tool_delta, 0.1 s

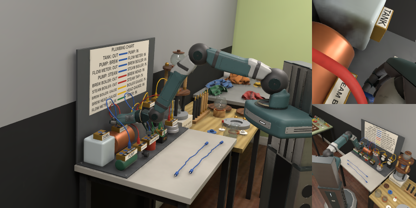R -170 615 1796, -55 34 76, -83 -10 -55, 0, tips 13 37 105, 19 57 108, 6 45 63. Base. Camera 777, 2 27 96, 100 -6 0

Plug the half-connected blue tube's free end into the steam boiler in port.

R501500502499498501500t508525481i506474478m500500500 B500500500
